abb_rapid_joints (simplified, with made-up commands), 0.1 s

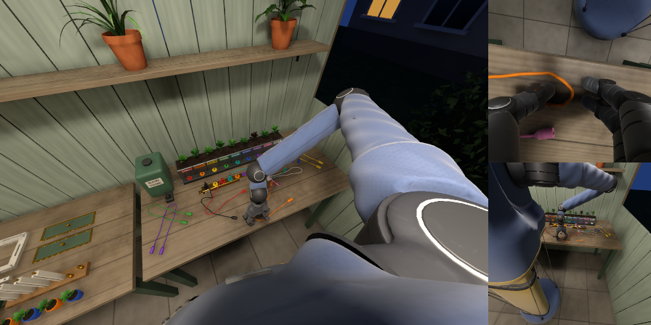R joints 79 45 -126 127 -58 -31 70, 435 -241 864, -1 -1 -100, -10 99 -1, 39, tips 0 -33 178, 15 28 179, -15 29 179. Torso joints 923. Base. Camera 129 -38 1736, 61 -26 -75, -40 -92 0
MoveAbsJ [79.3,45.3,-126.2,127.3,-57.9,-31.2,69.9], v10, fine, tool0;
g_MoveTo 39.3;
Set_thumb [0.0,-33.4,177.6];
Set_index [15.2,27.7,179.3];
Set_middle [-15.2,29.1,178.7];
Set_torso [922.5];
Set_base [0.0,0.0,0.0];

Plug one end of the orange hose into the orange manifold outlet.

MoveAbsJ [79.3,45.6,-126.2,127.4,-57.7,-31.2,69.5], v20, fine, tool0;
g_MoveTo 76.7;
Set_thumb [0.0,-51.0,176.2];
Set_index [15.2,48.7,177.9];
Set_middle [-15.2,49.1,177.6];
Set_base [0.0,-0.1,0.0];
